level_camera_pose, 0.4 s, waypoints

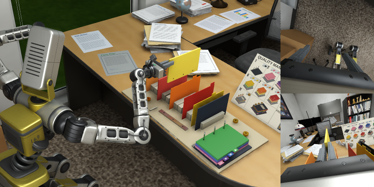R 174 947 1564, 80 0 60, 60 0 -80, 6. L -504 1053 1702, 0 100 0, 76 0 -65, 110. Base. Camera 1972, 1 59 81, 100 -2 0
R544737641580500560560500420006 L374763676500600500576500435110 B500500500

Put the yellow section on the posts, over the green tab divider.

R550730628580499560559522422000
